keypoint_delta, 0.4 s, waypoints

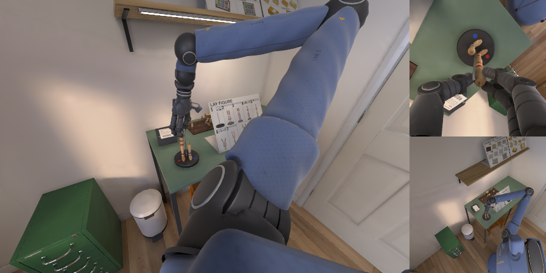R -115 337 579, -16 99 6, -39 -1 -92, 12, tips 0 -17 175, 15 17 177, -15 17 177. Base. Head -72 32. Camera 518, 0 53 85, 100 0 0

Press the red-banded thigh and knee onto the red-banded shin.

R501501500501501504498501496t500499500i500501500m500501500 B500500500
